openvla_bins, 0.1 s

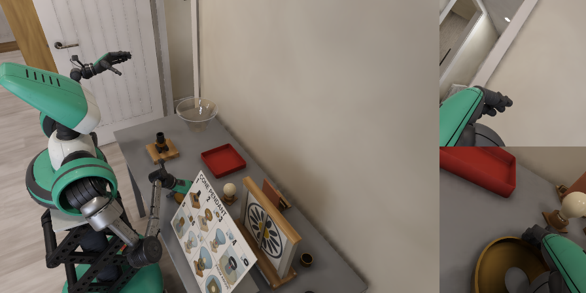R -161 230 1458, 0 68 73, 98 -15 14, 96, tips 15 -36 107, 21 128 108, 4 129 109, -13 129 106, -30 124 85. L -450 -389 1434, 97 22 -4, -22 89 -40, 96, tips 15 12 123, 21 -106 124, 4 -106 125, -13 -107 122, -28 -104 102. Base. Camera 1141, 2 -75 -66

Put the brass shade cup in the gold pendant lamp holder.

129 127 127 128 128 128 255 128 127 127 128 128 128 128 128 128 128 128 128 128 128 128 128 128 128 128 128 128 255 128 128 128 128 128 128 128 128 128 128 128 128 128 128 128 128 128 128
